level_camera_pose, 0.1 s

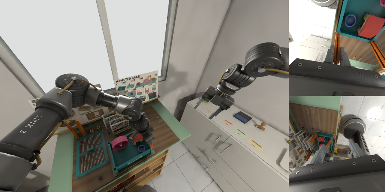R 302 376 342, -31 95 -2, 71 22 -67, 70. L 33 585 307, 29 95 6, -45 8 89, 18. Base. Camera 1623, 0 63 78, 100 0 0
R575594335469595498571522433070 L508646327529595506455508589018 B500500500

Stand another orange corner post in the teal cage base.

R576594336 L511647326520597509454501589000
